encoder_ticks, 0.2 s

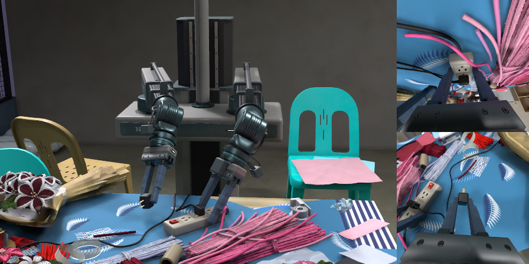R joints -16 82 70 -23 -51 -129, 745 -48 44, 69 -12 -72, -37 -90 -21, 23. L joints 3 96 142 29 -68 -57, 781 97 21, 39 -43 -81, 75 67 1, 45. Torso joints 465. Camera 1925 227 543, -96 -12 -26, -12 99 -2
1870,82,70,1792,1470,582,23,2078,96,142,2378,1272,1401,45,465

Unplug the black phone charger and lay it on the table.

1872,85,73,1788,1424,462,0,2078,96,142,2378,1272,1402,35,464
